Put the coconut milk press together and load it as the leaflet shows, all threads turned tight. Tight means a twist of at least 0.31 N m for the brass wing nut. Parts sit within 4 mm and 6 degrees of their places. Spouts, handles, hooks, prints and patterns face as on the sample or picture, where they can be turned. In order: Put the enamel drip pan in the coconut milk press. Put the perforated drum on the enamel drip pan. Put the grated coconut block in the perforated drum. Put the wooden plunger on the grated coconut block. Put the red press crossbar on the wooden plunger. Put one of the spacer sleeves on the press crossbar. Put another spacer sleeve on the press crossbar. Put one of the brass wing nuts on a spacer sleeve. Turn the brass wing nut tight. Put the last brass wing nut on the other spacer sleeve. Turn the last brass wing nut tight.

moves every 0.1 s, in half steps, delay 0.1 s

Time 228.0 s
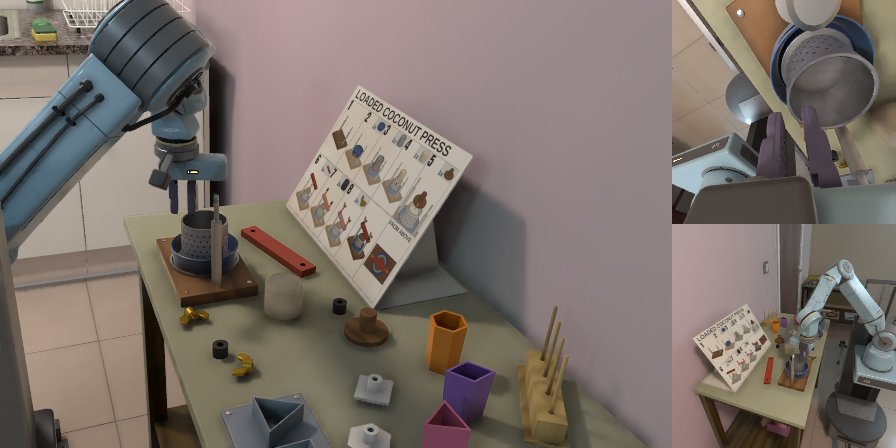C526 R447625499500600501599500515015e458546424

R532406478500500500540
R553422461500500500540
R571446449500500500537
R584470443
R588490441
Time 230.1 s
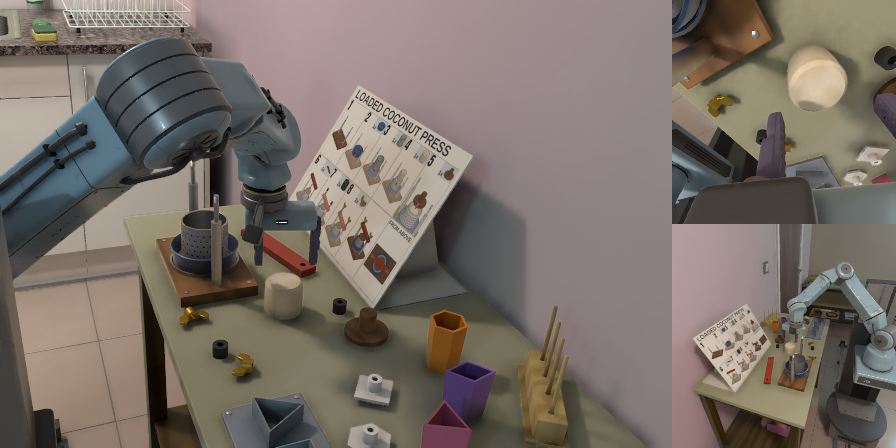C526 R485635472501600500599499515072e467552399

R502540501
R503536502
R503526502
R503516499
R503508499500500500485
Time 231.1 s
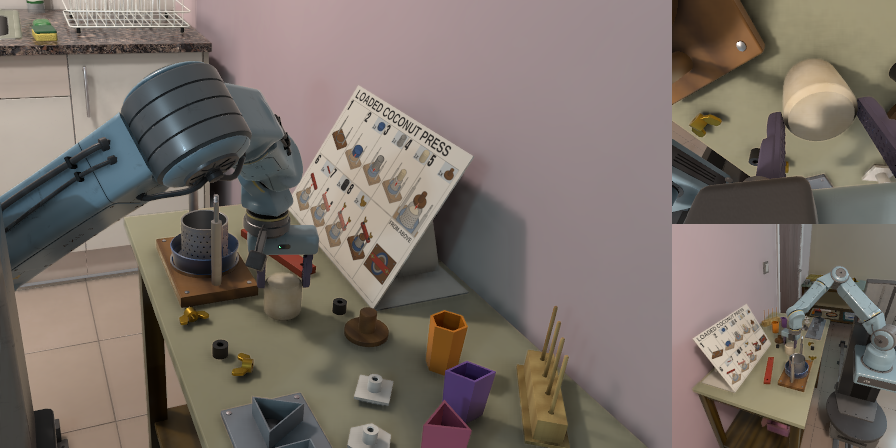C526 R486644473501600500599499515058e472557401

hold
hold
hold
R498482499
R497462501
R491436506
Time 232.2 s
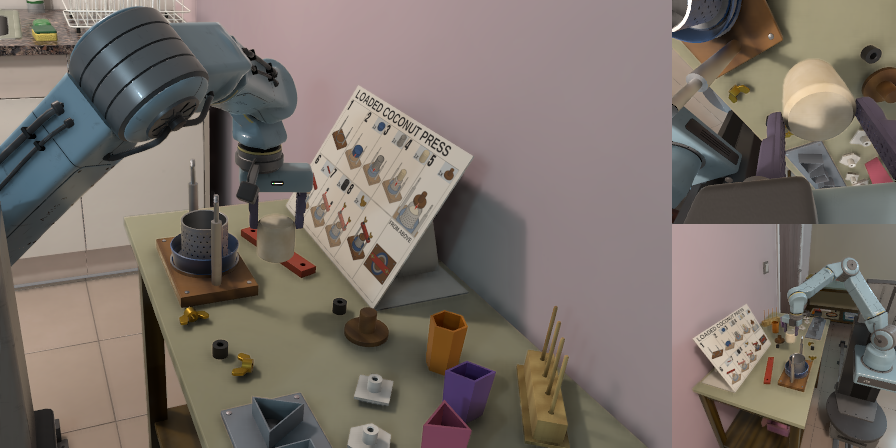C526 R481617476501600501599499515057e461546400

R469402525
R462408532
R446426541
R435446550498500499500
R425474558
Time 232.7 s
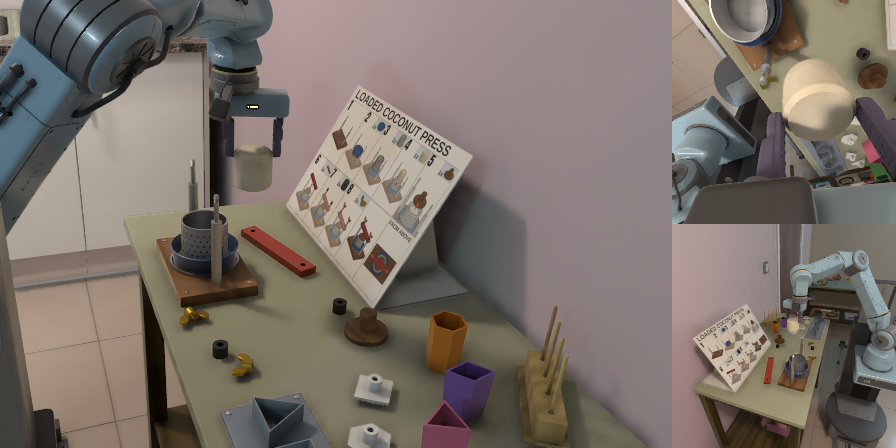C526 R470593485501600501599499515057e450536405

R424504560
R434542552
R446570541
R466586525
R482586512
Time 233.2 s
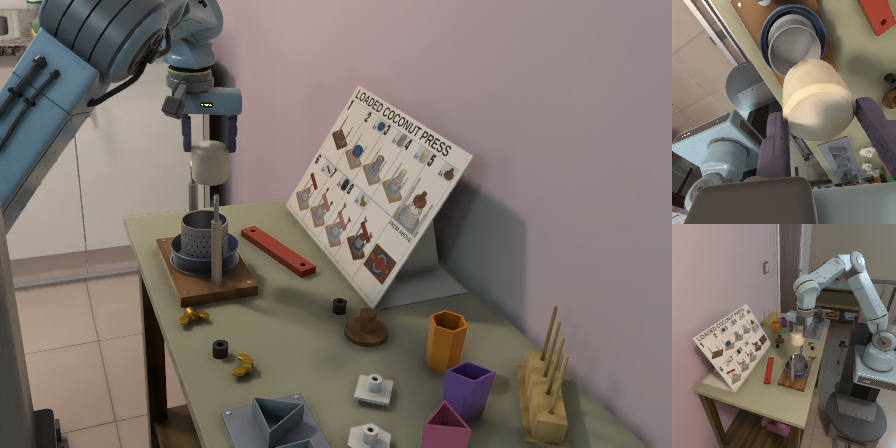C526 R452602499501600500599499515057e449537418

R492566504
R497544501
R500522500
hold
hold
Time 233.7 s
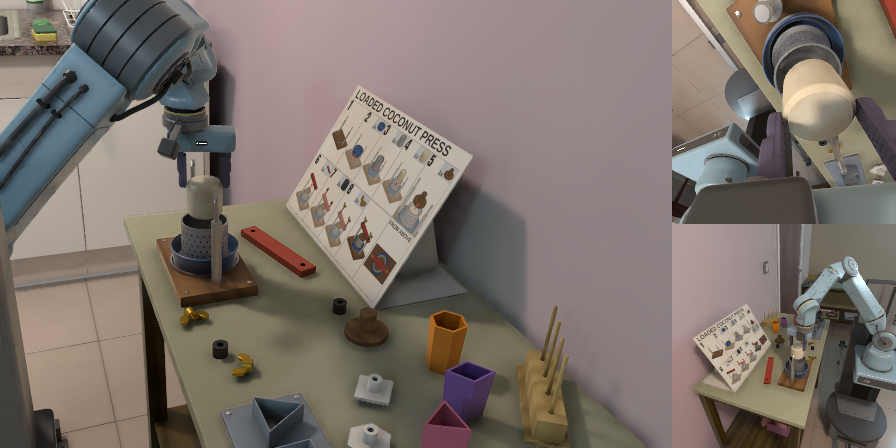C526 R451616500501600500599499515057e454542422

hold
R500508500
R502518501502500501500
R502524501
R500526500
R498534499
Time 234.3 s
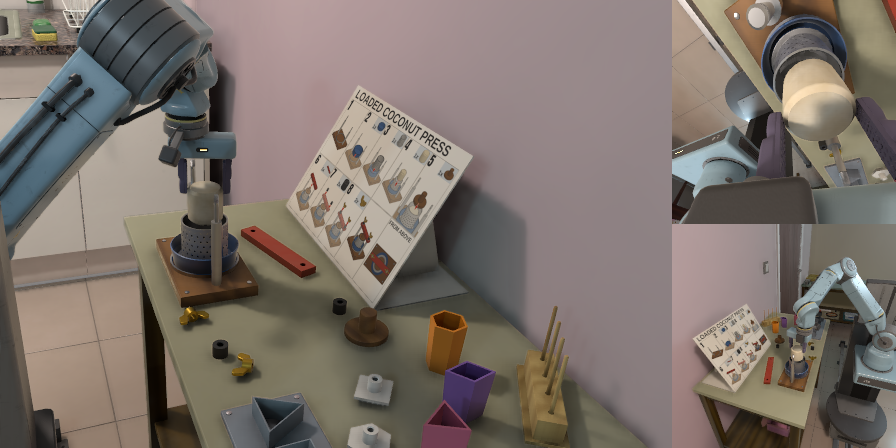C526 R451619500500600501599500515057e456544423

R500542500
R500540500
R500534500
R500520500
R500510500500498500514
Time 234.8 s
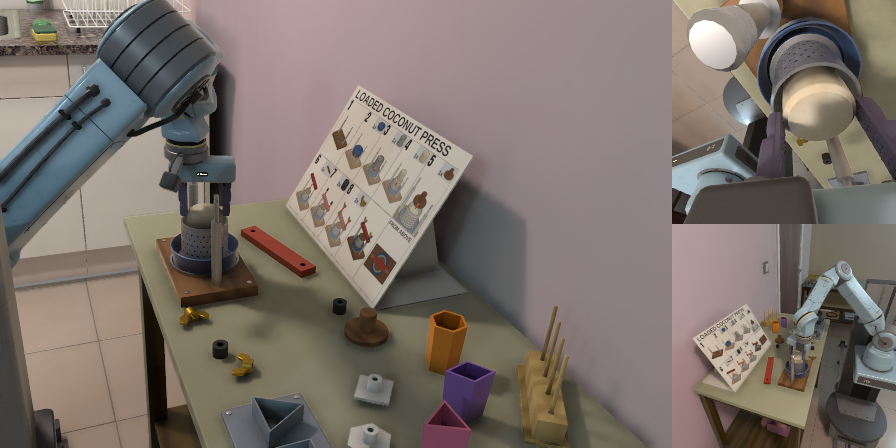C526 R451630500500600501599500515057e460548425

hold
hold
hold
hold
hold
R496482499
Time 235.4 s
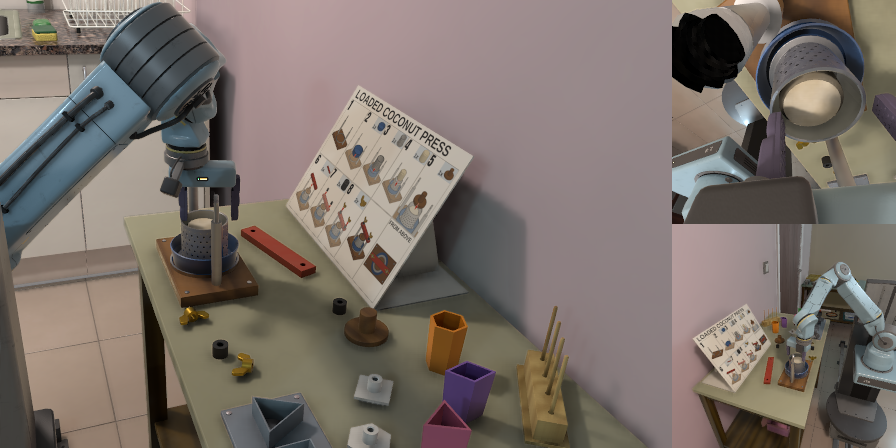C526 R451631500500600501599500516071e460549426

R495460497
R509436490
R530418484500502500472
R548414475
R564424466
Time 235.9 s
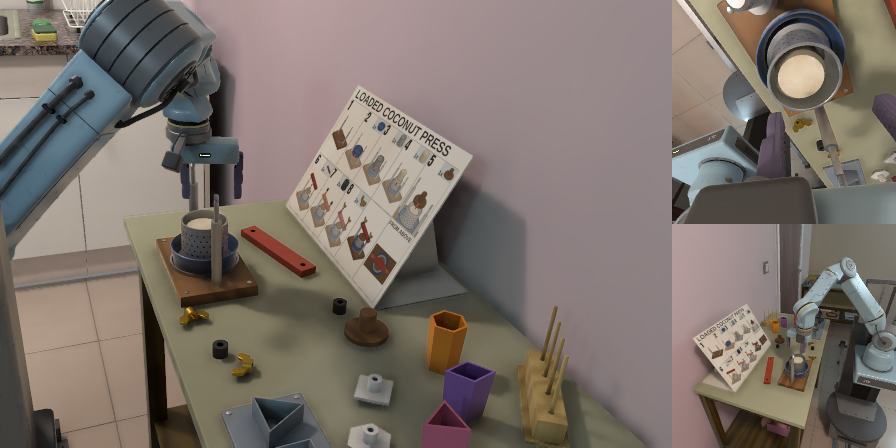C526 R453617498500600501599499515069e456543420

R580442457
R588460451
R594480450
R598492448
R601500447
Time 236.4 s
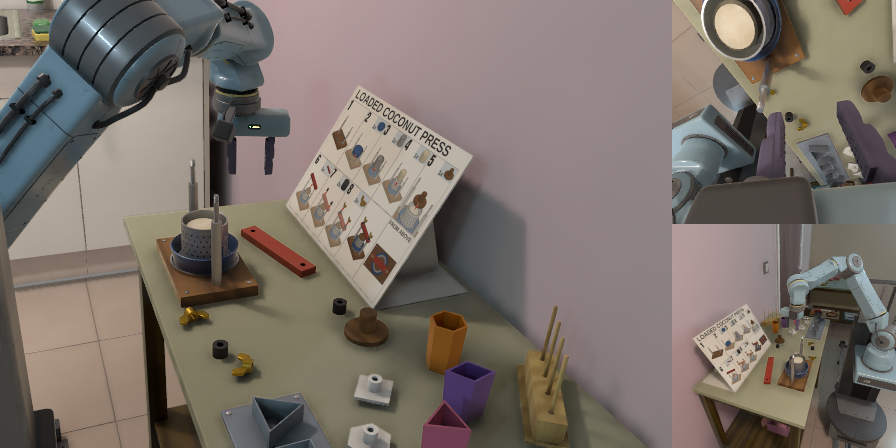C526 R475603486500600501599499515043e455540408

R598502448
R598508448
R595516448
R591534450
R582552457
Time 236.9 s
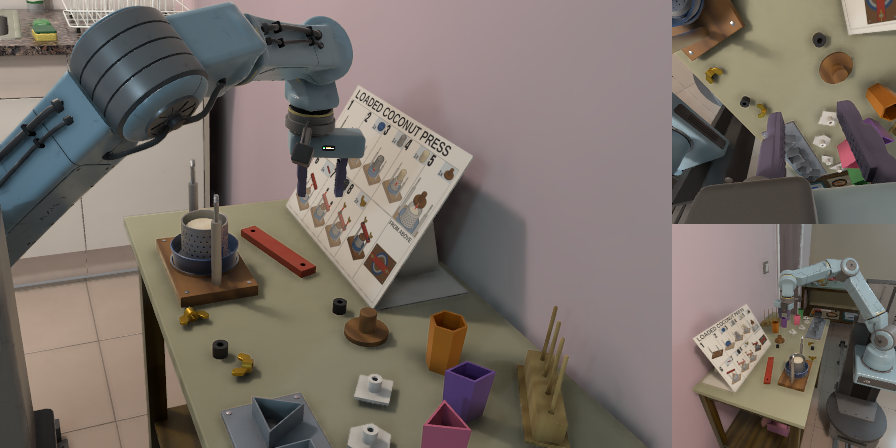C526 R502604471500600501599500515043e462547400

R568572464
R552588472
R536596483
R525596488
R516574491
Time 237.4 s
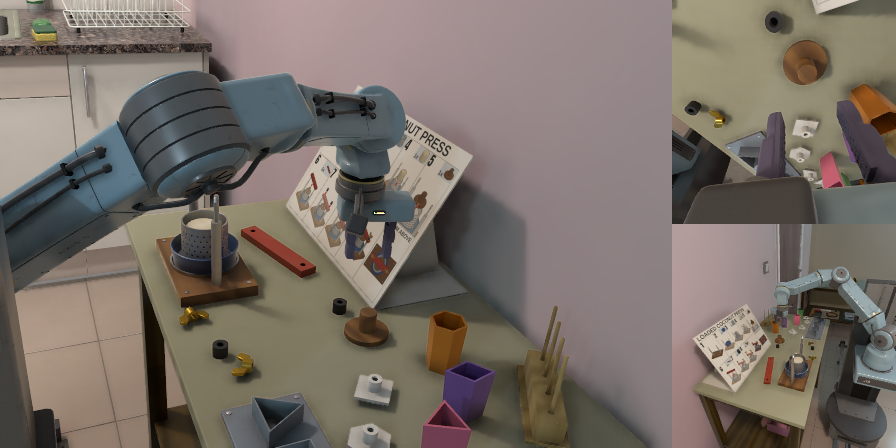C526 R519625462500600501599500515043e473560397

R509548494
R504524498
hold
hold
hold
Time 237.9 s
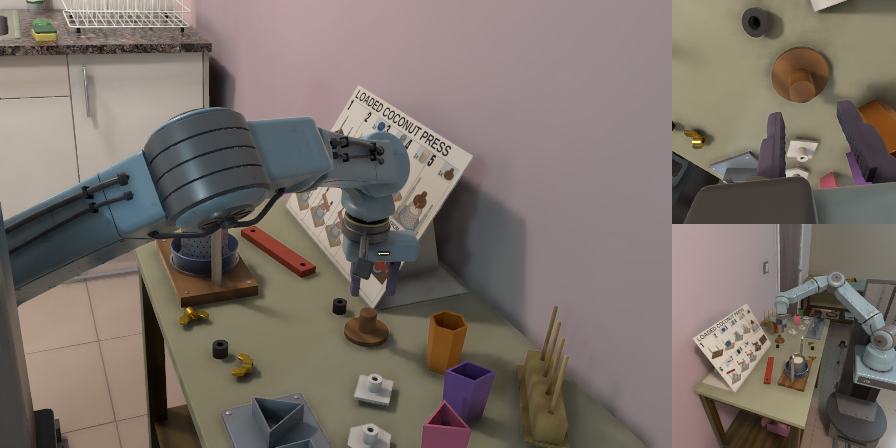C526 R522637461501600501599499515043e477566395

R500516500
R502532501
R503542502
R503542502
R503538502
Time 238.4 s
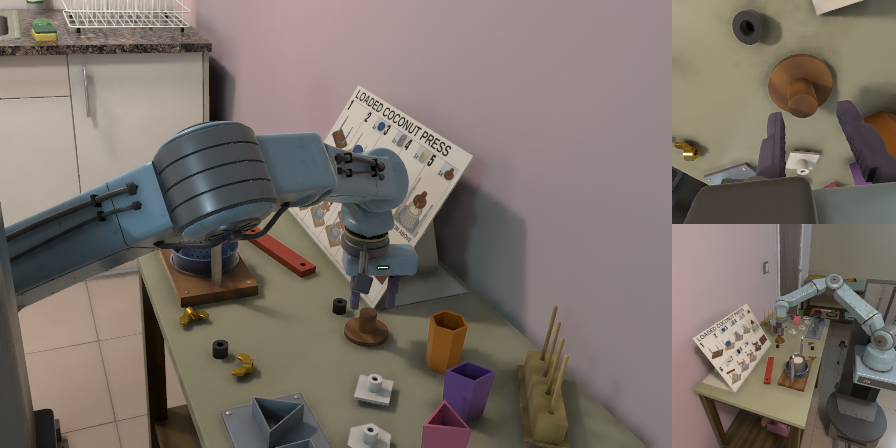C526 R522644461501600501599499515043e479569396

R502530501
R503518499498500499500
R503508499498500499480
R503504499500500500500
R503500499
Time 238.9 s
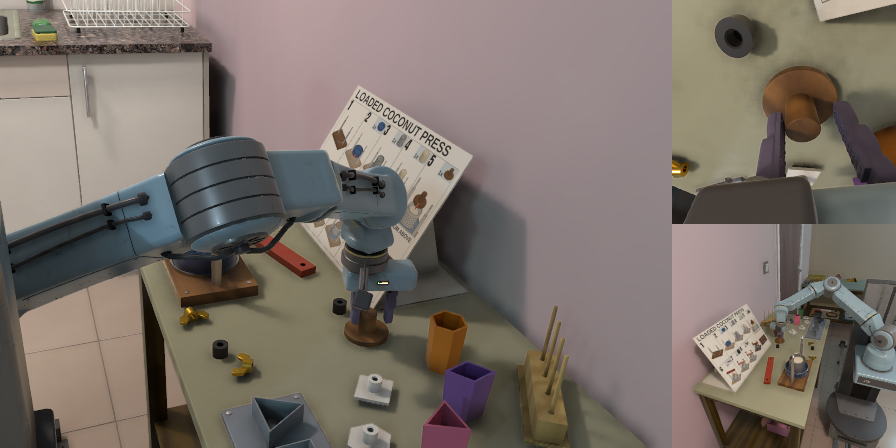C526 R523650461501600500599499515035e481572397

hold
hold
hold
R497482501500500500496
R492462504
R473442515
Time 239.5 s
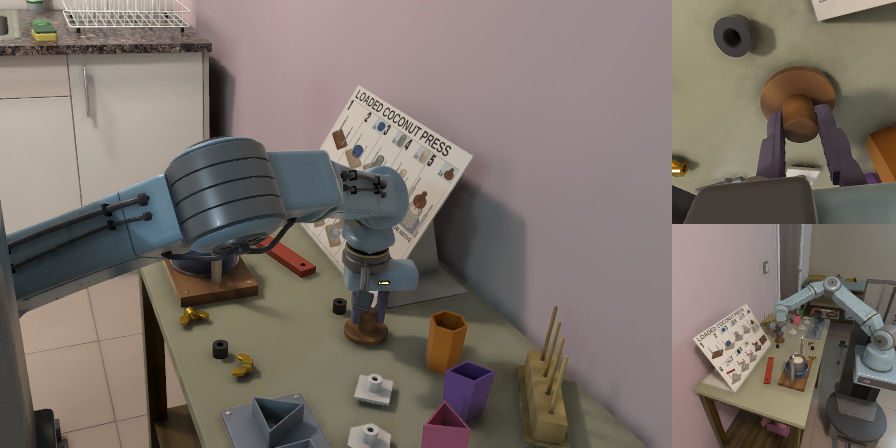C526 R523648461501600500599499515026e481572396

R452430528
R438422535
R434420537
R434420537
R435420539
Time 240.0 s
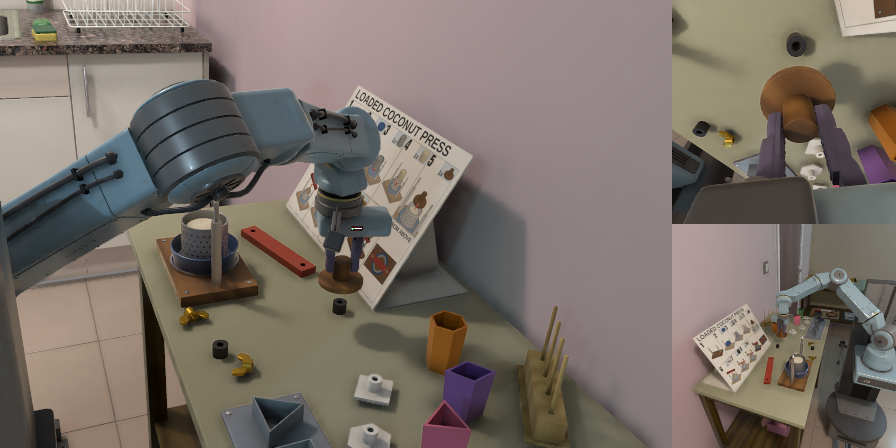C526 R510629469501600500599499515025e473559399

R433420539
R433422539
R431426538
R428432543
R422442544
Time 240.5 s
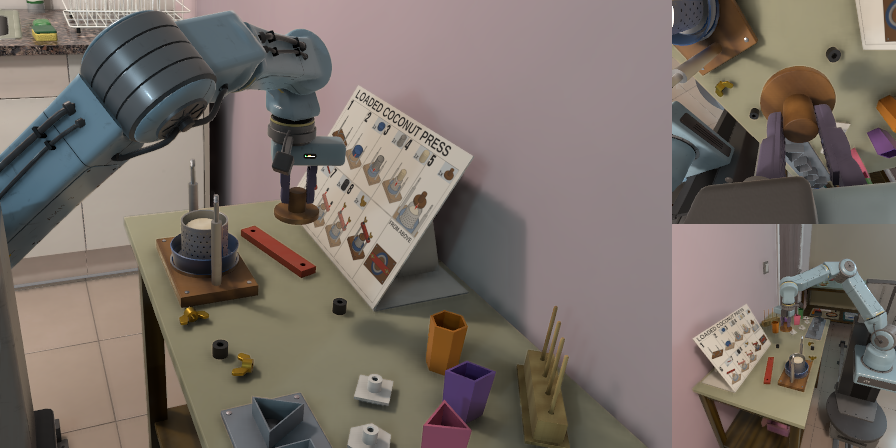C526 R491608480501600500599499515025e461546405

R417452548
R410470551
R409490552
R416520550
R425550543
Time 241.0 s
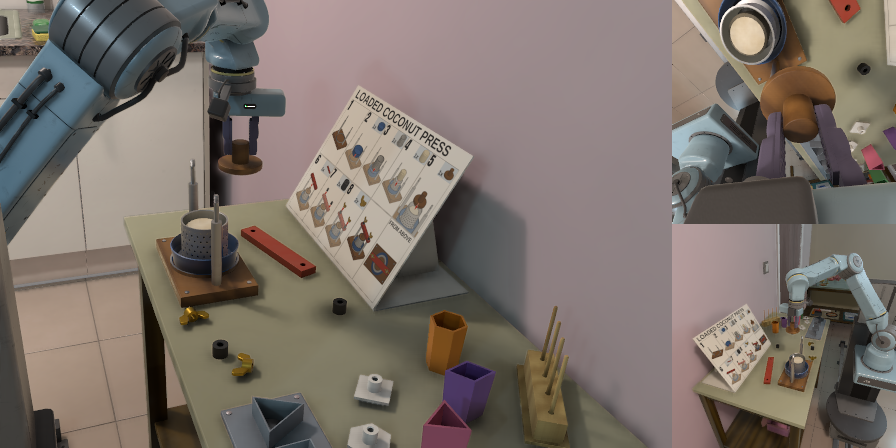C526 R467597493501600500599499515025e453539414

R448576530
R470586516
R486574507
R493550503
R500524500
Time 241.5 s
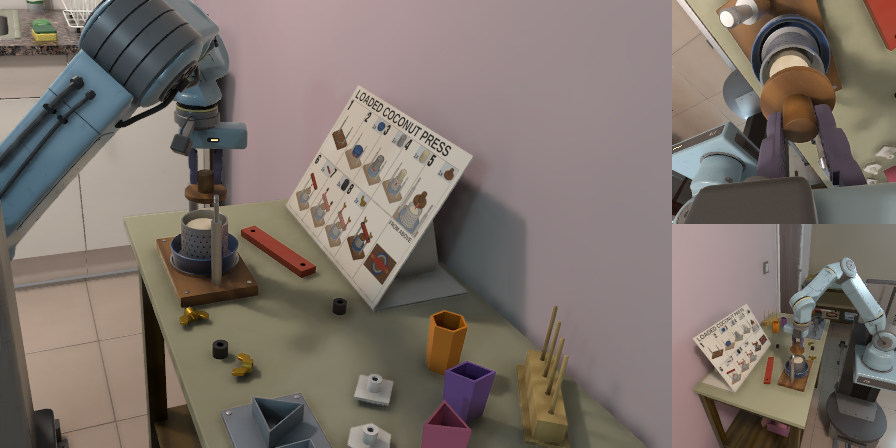C526 R455617501500600500599500515025e458545422

hold
R500500500
hold
R500502500
R498512499
R497526501
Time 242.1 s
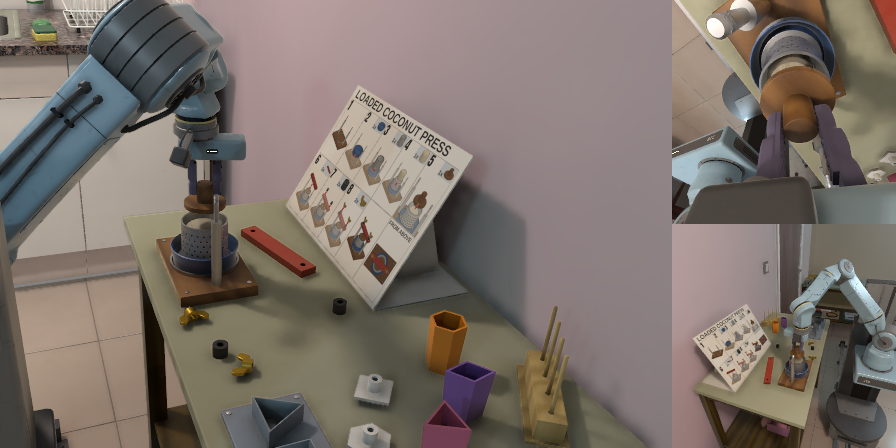C526 R455619501501600500599499515025e458546423

R497528501
R497524501
R498520499
R500518500
R501512498
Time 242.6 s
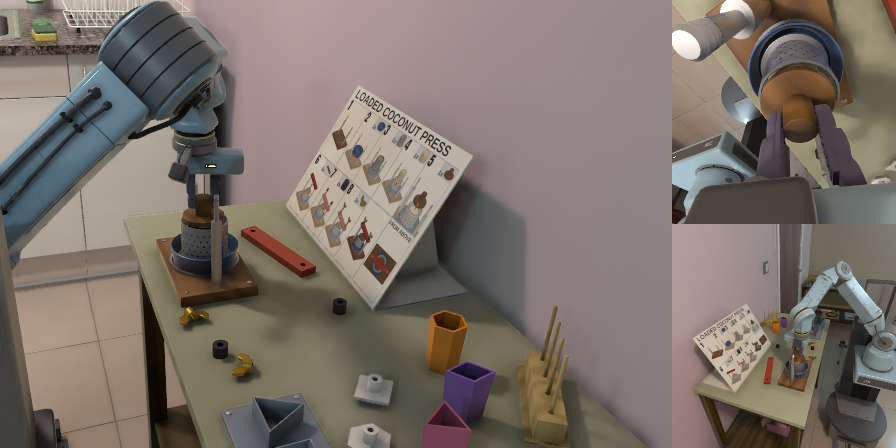C526 R454626501501600500599499515025e460548424

R501506498500500500513
R500502500
hold
hold
hold
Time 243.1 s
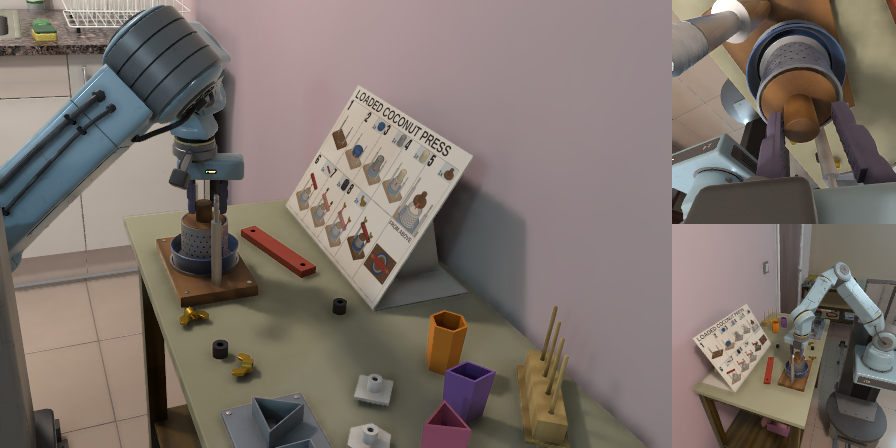C526 R454628501500600500599499515039e461549425

hold
R498486499
R496468499
R502450504500494500500
R517440511500488500511
R537456520500482500500
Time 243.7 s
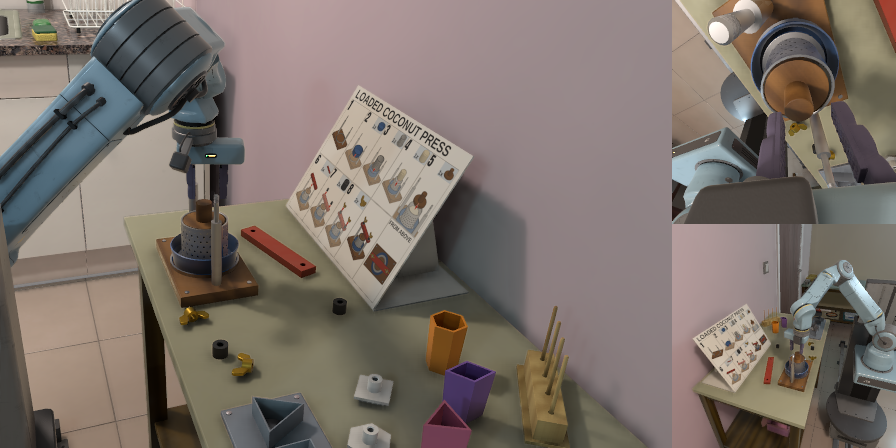C526 R455618502501600500598499520039e458546423

R554484527500474500500
R568518536500468500500
R571542538500466500500
R560568533500466500500
R546584524500468500500
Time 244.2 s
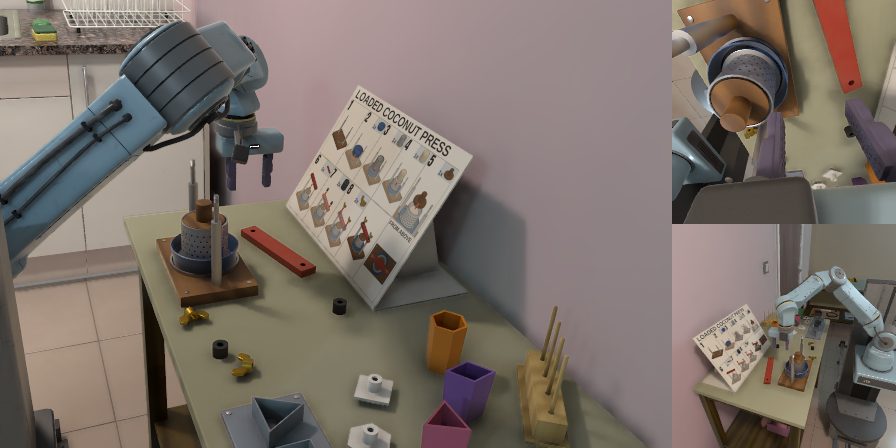C526 R471621510500600500590500544050e464553429

R535590519500472500500
R528586516500474500500
R518564510501482498500
R511542505501488498500
R503520502
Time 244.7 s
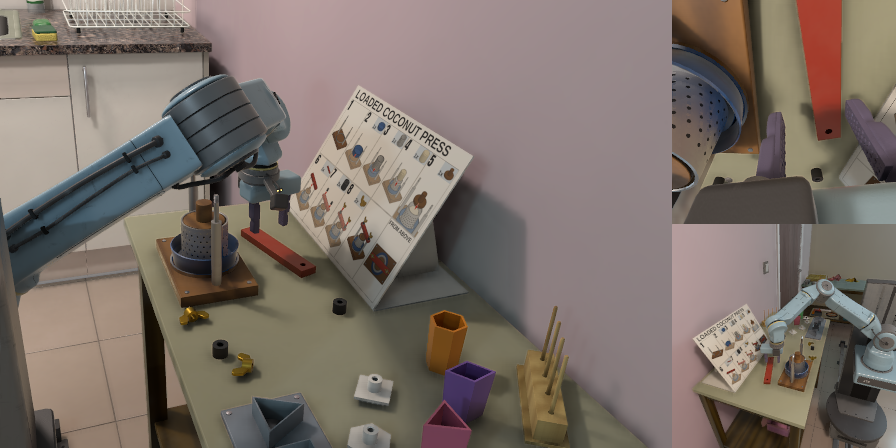C526 R479642514500600500577500564050e472569436

hold
hold
hold
hold
R507512504
R514526512
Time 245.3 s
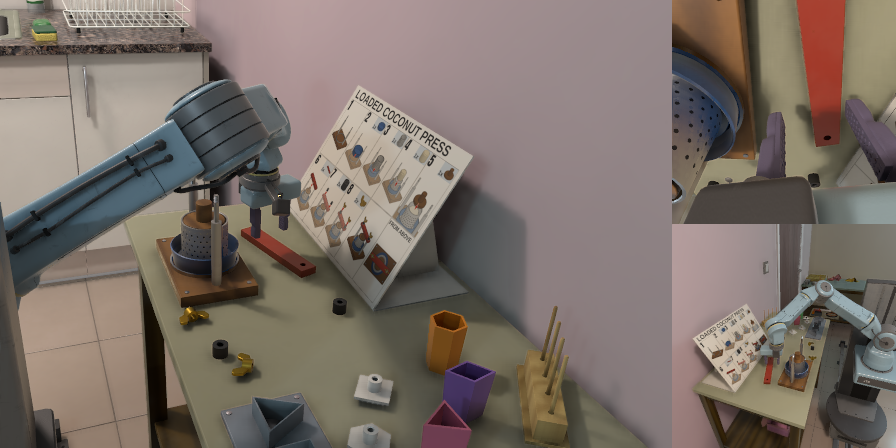C526 R479643514501600500576499565050e473570436

R519538515
R517540514500498500500
R514536512
R507530507
R505518503
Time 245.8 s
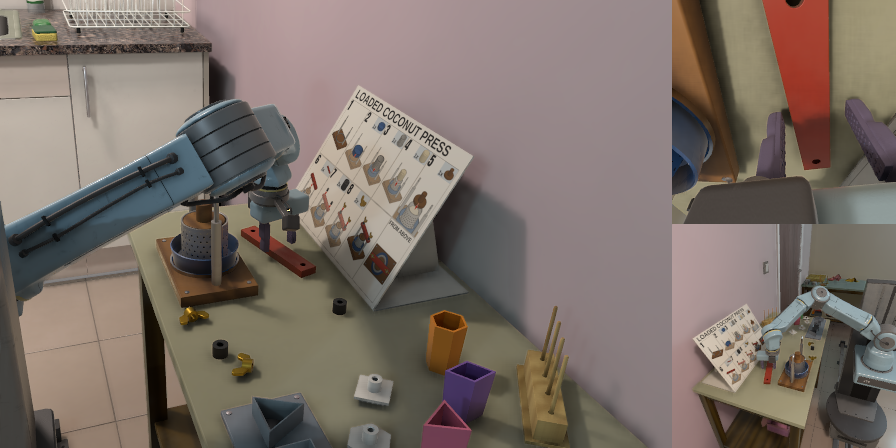C526 R484653518501600500575499566050e476578441

R502508501500500500474
R502502501
R502500501
hold
hold
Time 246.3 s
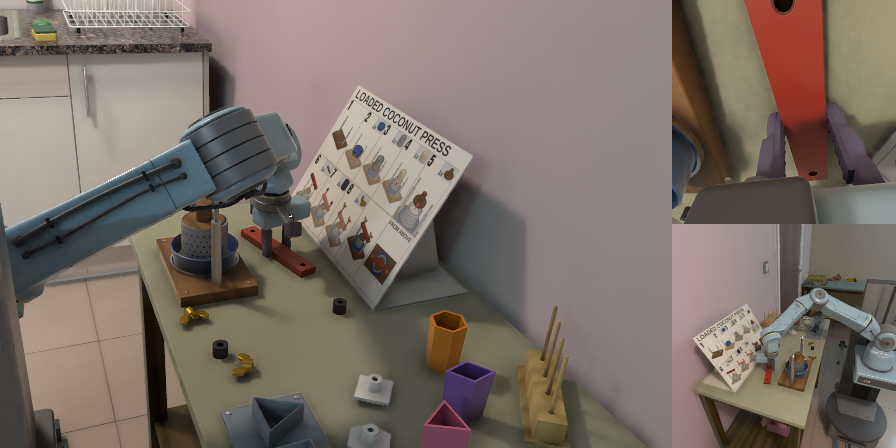C526 R484655518501600500575499566033e476579441

R500484500
R497464498500502500500
R487438491500506500500
R477418484500510500500
R467406480500512500500
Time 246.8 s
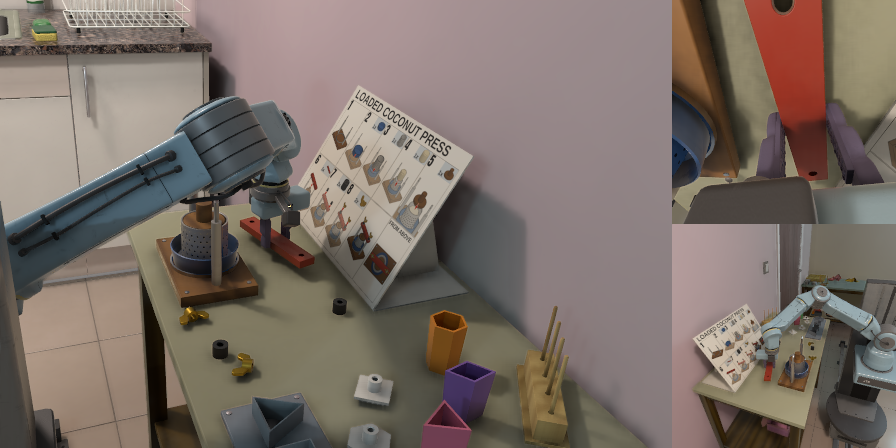C526 R483648517501600500577500564032e474574440

R462404477500514500500
R459406475500514500500
R457406474500514500500
R457410471500514500500
R449416465500516500500
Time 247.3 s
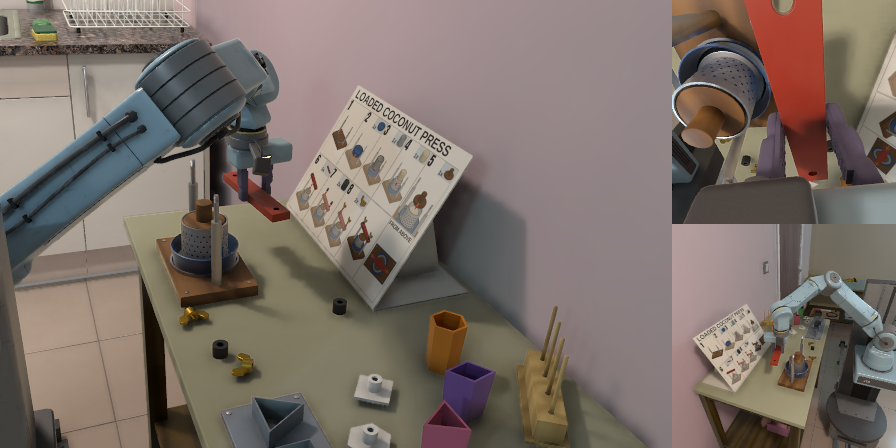C526 R471620510501600500585499553032e463553429

R439434461500516500500
R435458461500514500500
R447480467499510502500
R463494475499506502500
R483502489500504500500
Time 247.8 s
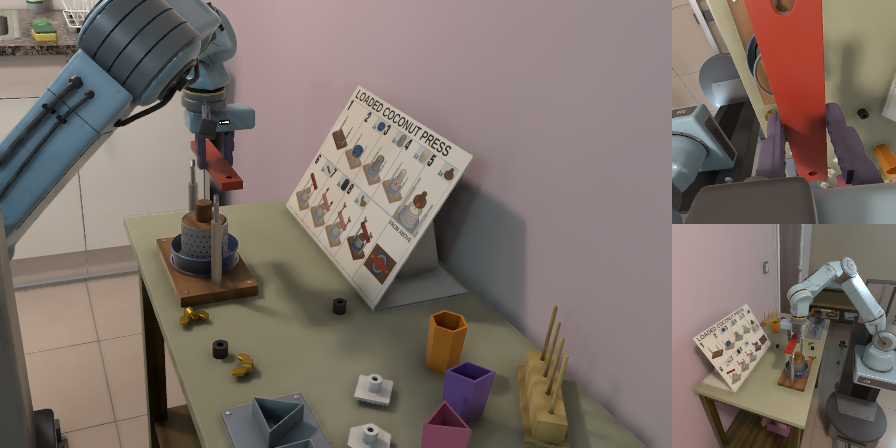C526 R457608501501600500591499542032e456543421

hold
R500500500
hold
hold
R497506501
